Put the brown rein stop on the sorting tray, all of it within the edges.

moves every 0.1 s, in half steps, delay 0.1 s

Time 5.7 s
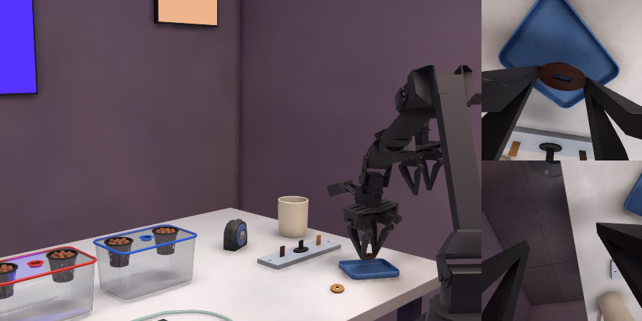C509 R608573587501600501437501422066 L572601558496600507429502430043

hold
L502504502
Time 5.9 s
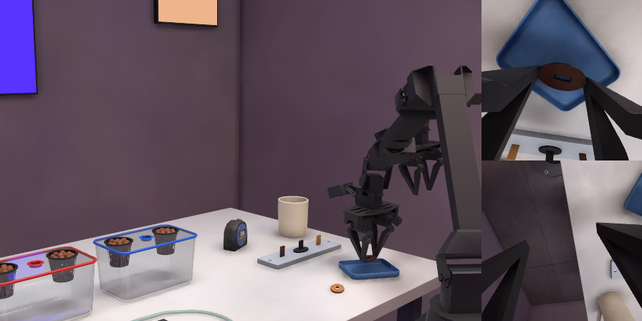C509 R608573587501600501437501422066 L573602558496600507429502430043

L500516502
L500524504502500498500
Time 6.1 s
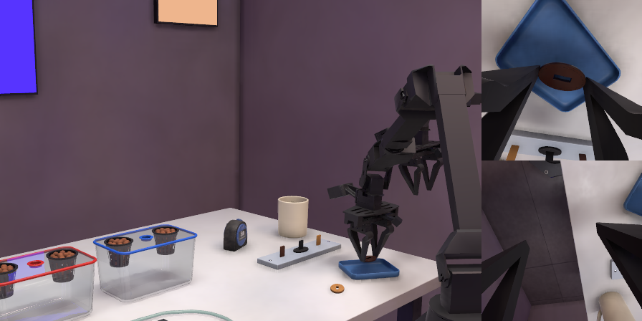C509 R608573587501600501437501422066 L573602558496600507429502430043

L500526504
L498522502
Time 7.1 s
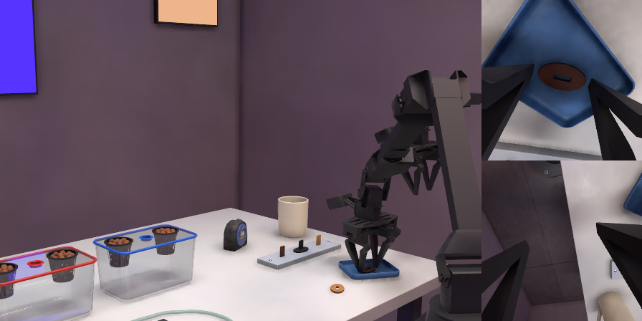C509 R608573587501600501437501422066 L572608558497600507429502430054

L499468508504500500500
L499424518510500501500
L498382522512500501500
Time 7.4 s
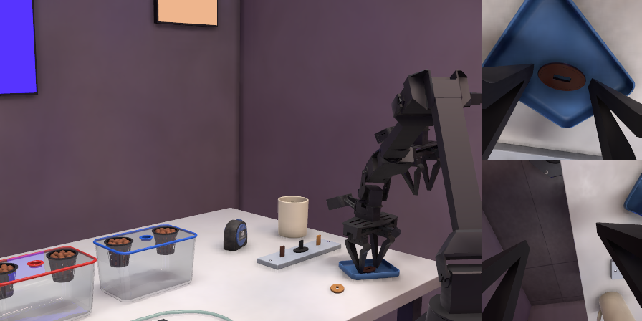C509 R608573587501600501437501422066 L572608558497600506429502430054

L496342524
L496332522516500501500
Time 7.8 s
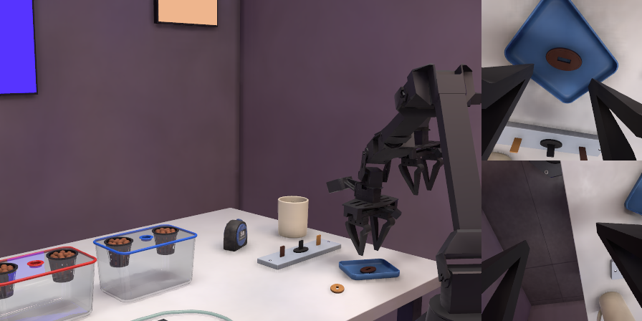C509 R608573588501600501437501422066 L572596559497600506429502430054

L497412512
hold
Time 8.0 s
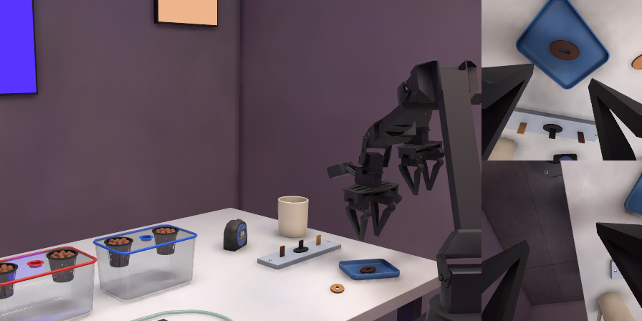C509 R608573588501600501437501422066 L572589559496600507429502430054

hold
hold
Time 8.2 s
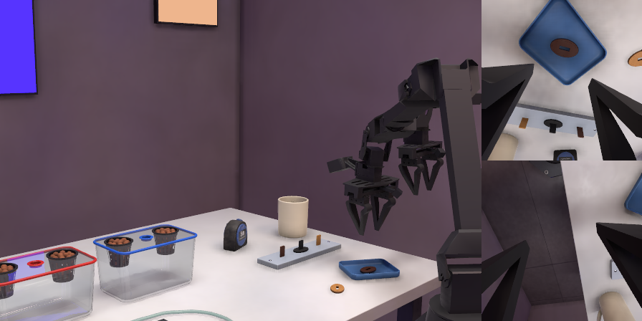C509 R608573588501600501437501422066 L572587559496600507429502430054

hold
L497452512
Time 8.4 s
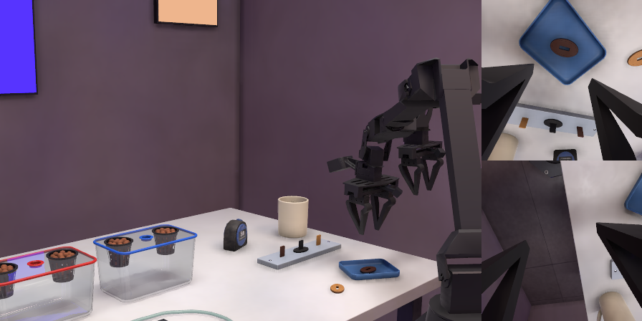C509 R608573588501600501437501422066 L572587559496600507429502430054

hold
hold
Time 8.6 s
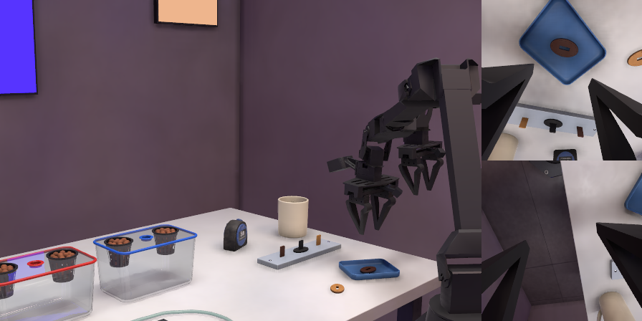C509 R608573588501600501437501422066 L572587559496600507429502430054

hold
hold
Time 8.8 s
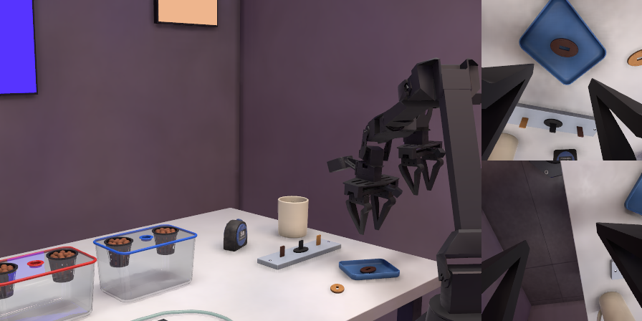C509 R608573588501600501437501422066 L572587559496600507429502430054

hold
hold
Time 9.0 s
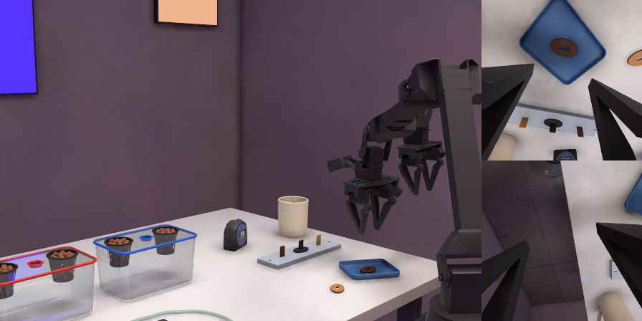C509 R608573588501600501437501422066 L572587559496600507429502430054

done
